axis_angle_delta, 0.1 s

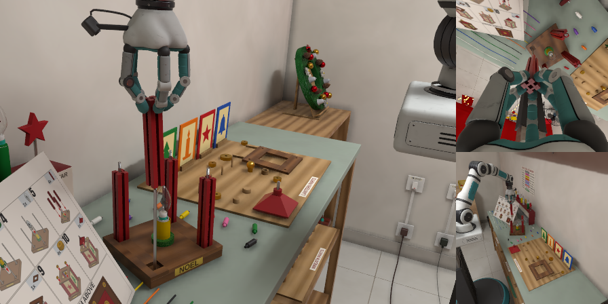R 539 387 348, 0 0 -100, -38 -92 0, 18, tips 0 -20 147, 17 -5 146, 9 13 146, -8 13 145, -15 -3 146. Base. Camera 145 988 526, 37 -87 -34, -91 -41 6

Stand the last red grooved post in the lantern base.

position: -0.6 0.2 -0.4; rotation: 0.20 -0.53 -0.82 3.0; gripper: 0.3; thumb: 0.0 2.7 -1.7; index: -2.8 0.4 -1.9; middle: -0.2 -2.2 -1.2; ring: -0.1 -2.2 -1.1; little: 2.9 0.1 -2.0
base: 0.0 0.0 0.0
